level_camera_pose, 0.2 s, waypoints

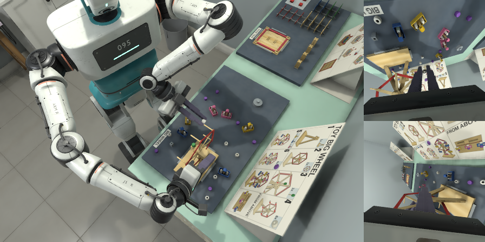R 59 785 262, 54 50 68, -31 87 -39, 0. L 34 818 428, 69 67 -28, 53 -20 83, 15. Base. Camera 972, -4 89 46, 100 5 0
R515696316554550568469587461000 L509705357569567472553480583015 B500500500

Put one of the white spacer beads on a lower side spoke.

R515696315554550568469587461000 L505707350570559461559483579000
